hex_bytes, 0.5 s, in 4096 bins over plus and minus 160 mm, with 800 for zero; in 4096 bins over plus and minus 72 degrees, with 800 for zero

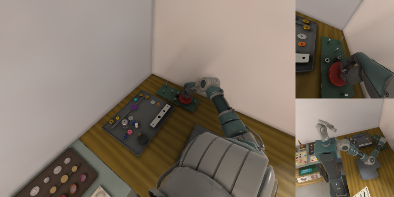R 250 632 587, -3 100 2, -32 -3 95, 4, tips 15 36 124, 26 57 126, 7 52 125, -10 43 56, -22 42 51. Base. Head -46 48. Camera 683, 0 75 67, 100 0 0

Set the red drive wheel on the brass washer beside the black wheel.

8027FA82B800800800FFF80C7FF7FF800800800800800800800800800800800800800800800800800
